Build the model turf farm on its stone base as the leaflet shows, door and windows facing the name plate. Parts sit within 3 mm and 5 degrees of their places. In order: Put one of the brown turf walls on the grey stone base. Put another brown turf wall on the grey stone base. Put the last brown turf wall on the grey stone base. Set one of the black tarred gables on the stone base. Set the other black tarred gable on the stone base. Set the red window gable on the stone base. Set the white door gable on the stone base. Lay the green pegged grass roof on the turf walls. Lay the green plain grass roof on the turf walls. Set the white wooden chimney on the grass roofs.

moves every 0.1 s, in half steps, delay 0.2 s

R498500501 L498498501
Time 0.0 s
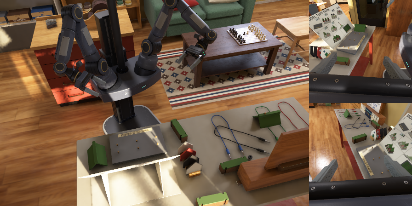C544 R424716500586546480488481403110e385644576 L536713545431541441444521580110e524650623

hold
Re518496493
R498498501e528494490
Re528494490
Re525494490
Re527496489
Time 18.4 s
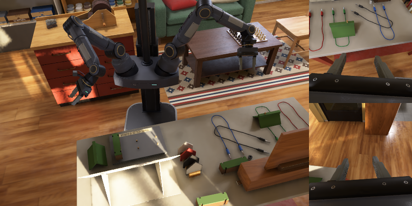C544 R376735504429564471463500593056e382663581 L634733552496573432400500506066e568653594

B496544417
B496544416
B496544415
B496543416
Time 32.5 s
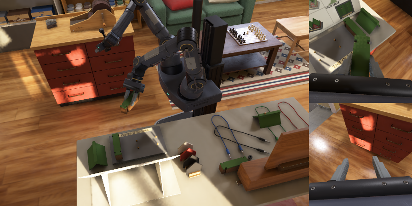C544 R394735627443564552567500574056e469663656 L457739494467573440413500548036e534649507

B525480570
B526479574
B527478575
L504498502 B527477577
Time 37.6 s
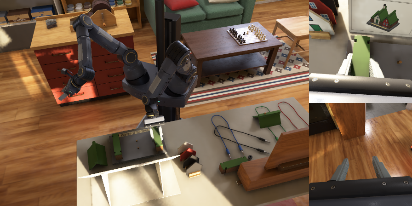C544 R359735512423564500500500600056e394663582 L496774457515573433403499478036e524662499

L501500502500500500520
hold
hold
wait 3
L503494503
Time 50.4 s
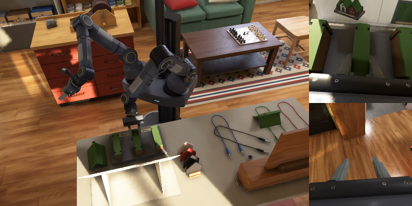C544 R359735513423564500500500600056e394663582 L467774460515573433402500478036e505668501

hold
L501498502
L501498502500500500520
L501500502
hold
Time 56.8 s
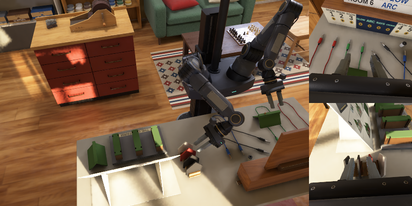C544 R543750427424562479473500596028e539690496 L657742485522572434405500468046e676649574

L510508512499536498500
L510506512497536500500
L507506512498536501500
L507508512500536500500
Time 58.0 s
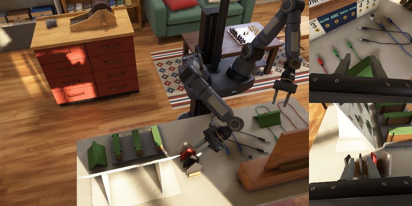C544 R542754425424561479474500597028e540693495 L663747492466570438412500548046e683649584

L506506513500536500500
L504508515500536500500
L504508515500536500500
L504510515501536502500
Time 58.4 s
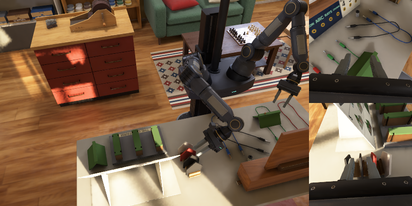C544 R542754425424561479474500597028e540693495 L664748495450570449429500570046e686651579

L505512516501536502500
L504512515498534501500
R498498501 L503514513498534501500
L502518512500530500500
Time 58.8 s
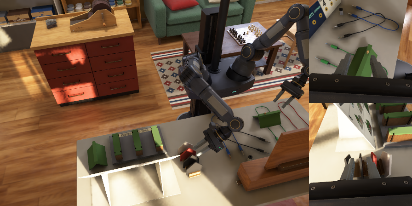C544 R542755425424561479474500597028e540693495 L665751498437570465451499587046e689655573

L500520510500526500500
L496524508500520500500
L494524505500512500500
L495514504
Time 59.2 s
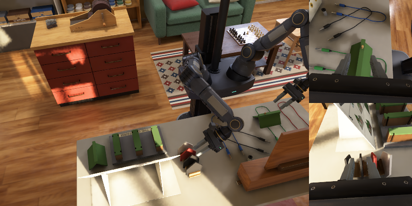C544 R542754425424561479474500597028e540693495 L666755500431569480472500596046e693659566

L497504503500502500500
hold
hold
hold
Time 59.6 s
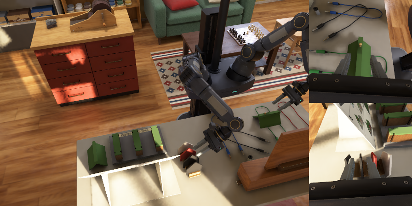C544 R542754425424561479474500597028e540693495 L665759501429569485478500598046e694661563

hold
R501498502
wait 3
R489516499
R478534495500498500500
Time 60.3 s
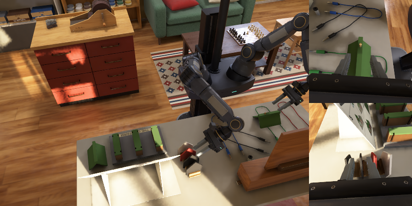C544 R543754425424561479474500597028e540693495 L665759500429569485478500598046e694661563

R474544493
R475544494500498500500
R479538496
R486526498
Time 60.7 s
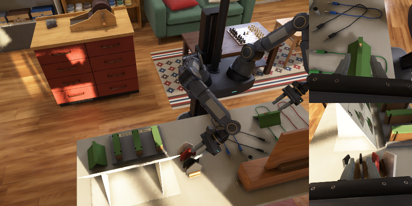C544 R539761424424561479473500596028e538696494 L665759500429569485478500598046e694661563

R493512501
hold
hold
R498498501500500500472
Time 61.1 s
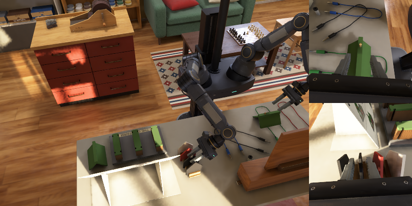C544 R536767423424561479473500596028e537699493 L665759500429569485478500598046e694661563

hold
hold
hold
hold
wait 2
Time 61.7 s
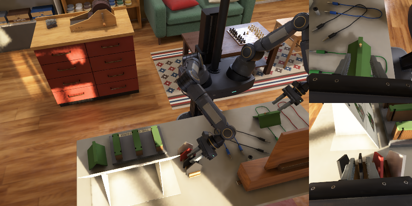C544 R536767423424561479473500596018e537699493 L665759500429569485478500598046e694661563

hold
R501496502
R501488502
R500478503
R500470503
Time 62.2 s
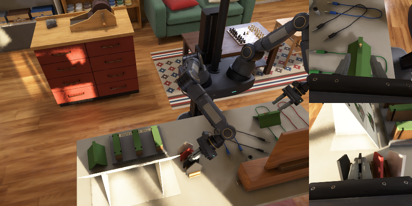C544 R536767423424561479473500596005e537699493 L665759500429569485478500598046e694661563

R498464501
R498464501e494490505
R500468503
R498480501500500500500
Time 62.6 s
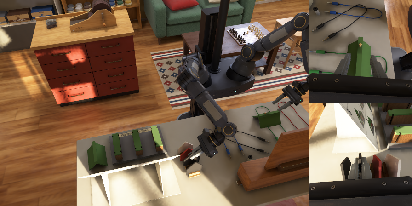C544 R536761423424561479473500596005e537696494 L665759501429569485478500598046e694661563

hold
hold
R500500503
R498496504
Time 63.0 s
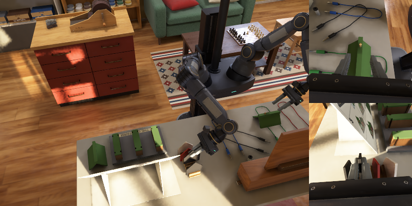C544 R536757423424561479473500596005e536694495 L665759500429569485478500598046e694661562

R495476504
R490454503
R477438506
R458432511
R433436515500502500500
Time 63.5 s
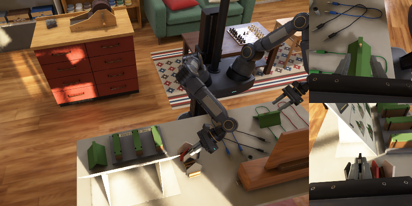C544 R535752423424561478473500596005e535692496 L665759500429569485478500598046e694661562

R414448520
R399464522500502500500
R398478523500502500500
R395488523
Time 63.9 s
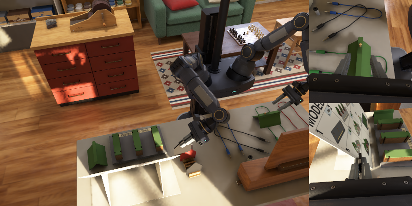C544 R521739426424561479473500596005e526683503 L665759501429569485478500598046e694661562

R397494521500502500500
R394496524
R394498524498502501500
R394502524498502501500e459500533
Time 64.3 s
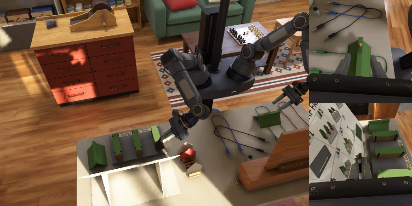C544 R498736430424561480475500597005e516678512 L665759501429569485478500598046e694661562

R396508524500502500500e461506528
R398514523e465508523 L501498502
R402522522498502501500
R420534518498502501500
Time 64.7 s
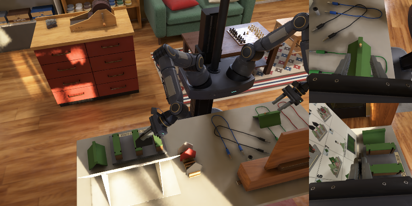C544 R475737435423561481476500597005e507677520 L665759500429569485478500598046e694661562

R442540514
R466540509
R485536507
R495522504
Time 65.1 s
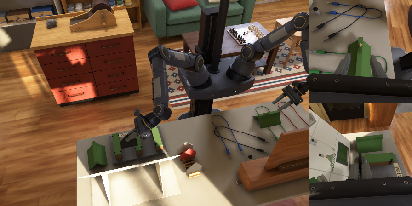C544 R457745438423561482477500597005e501680522 L665758500429569485478500598046e694661562

hold
hold
hold
hold
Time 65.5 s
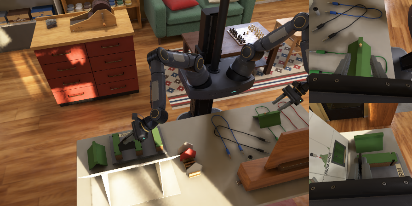C544 R454750439423561482477500597005e500682522 L665758500429569485478500598046e694661562

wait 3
R503498503
R505502503
R505506503502500499500
R503508503
R501508502
R501510502
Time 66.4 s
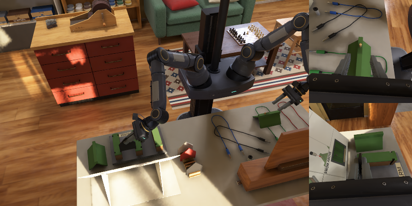C544 R455751439423561482477500597005e500683521 L665758500429569485478500598046e694661562

R501510502
R501510502
R500508503
R500508503
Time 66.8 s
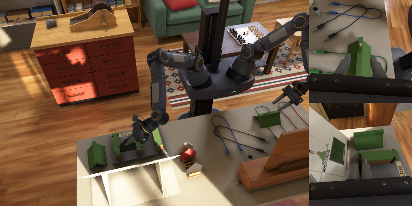C544 R455753439423561482477500597005e499684521 L665758500429569485478500598046e694661562

R501508502
R501510502
R501510502
R500510503
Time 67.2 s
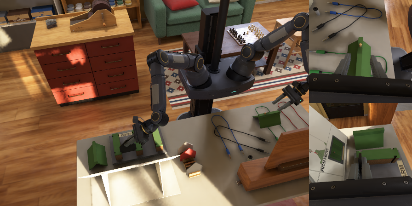C544 R455756439423561482477500597005e499685520 L665758500429569485478500598046e694661562

R500508503
R501508502
R501508502
R501508502
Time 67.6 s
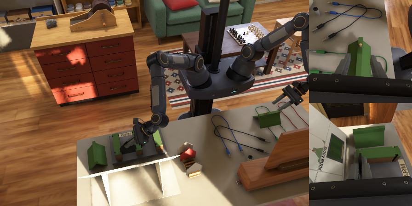C544 R455758439423561482477500597005e499686519 L665758500429569485478500598046e694661562

R500508503
R500510503
R501510502
R501510502
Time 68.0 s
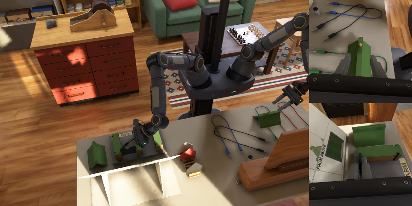C544 R455761439423561482477500597005e499687519 L665758500429569485478500598046e694661562

R501508502
R501508502
R501508502
R501506502
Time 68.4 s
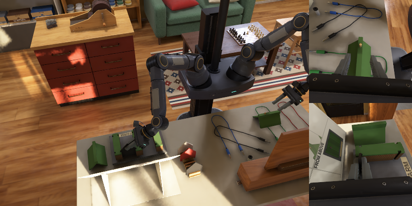C544 R455763439423561482477500597005e499689518 L665758500429569485478500598046e694661562

hold
hold
R501498502500500500500
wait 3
R500498503500500500521
